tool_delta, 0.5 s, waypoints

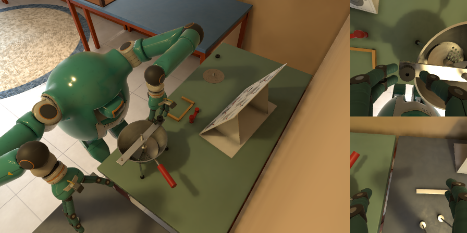R -259 718 240, 46 85 -24, -46 0 -89, 126, tips 0 -75 146, 12 74 147, -12 74 147. L -86 792 631, 0 100 0, -54 0 -84, 37, tips 0 28 146, 12 -27 147, -12 -26 147. Base. Camera 967, -2 78 62, 100 2 0

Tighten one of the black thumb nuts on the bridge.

R500500500501501499500t500500500i500500500m500500500 L502500499500500373499t500499500i500500500m500500500 B500500500
